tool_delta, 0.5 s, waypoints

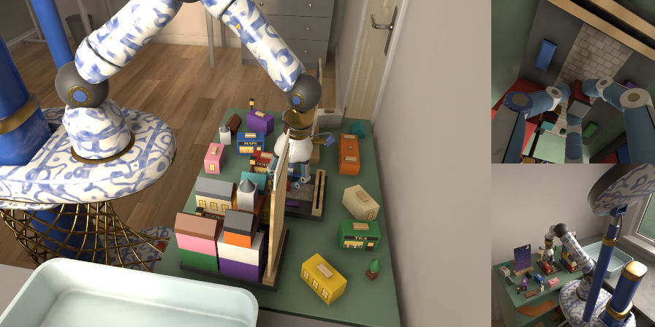R 98 599 645, -6 100 4, -29 2 -96, 19, tips 0 -12 147, 18 9 147, -16 11 147. Base. Camera 649, -1 65 76, 100 1 0

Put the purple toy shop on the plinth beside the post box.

R500500500500500500511t500489500i502502500m497501500
